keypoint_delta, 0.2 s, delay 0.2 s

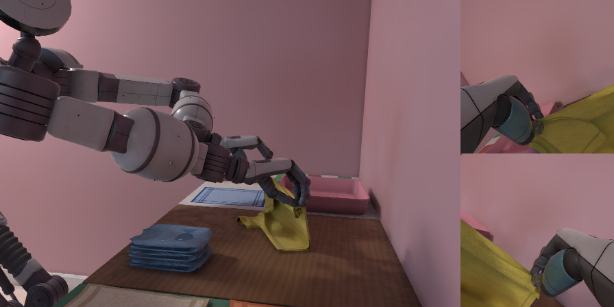R 175 278 1133, 59 79 14, 77 -61 18, 0, tips 22 54 151, 30 66 153, 6 68 154. L 113 253 1395, 59 80 14, -78 60 -18, 0, tips 22 -52 151, 30 -71 154, 6 -70 153. Base. Camera 401, 0 14 99, 100 -3 0

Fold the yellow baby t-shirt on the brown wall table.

R485497497496503497496503498t502516493i499488495m500495497 L482499496493505498500500500t502484494i500513495m501504499 B500500500
